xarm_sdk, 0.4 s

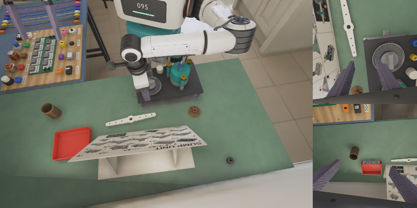R 418 -320 1124, 46 14 -88, -30 95 0, 128. L 433 113 963, -5 6 -100, -85 -53 1, 53. Base. Camera 747 300 1572, -41 -18 -90, -35 94 -3
right.set_servo_cartesian([418.0, -320.5, 1124.1, -179.8, 28.7, -162.6])
right.set_gripper_position(850)
left.set_servo_cartesian([433.1, 112.5, 963.1, 179.5, 4.2, -57.8])
left.set_gripper_position(350)
base.move(0.0, 0.0, 0.0)

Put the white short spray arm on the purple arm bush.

right.set_servo_cartesian([418.0, -320.4, 1124.2, -179.9, 28.7, -162.6])
left.set_servo_cartesian([502.5, 71.3, 911.5, 180.0, 0.7, -57.2])
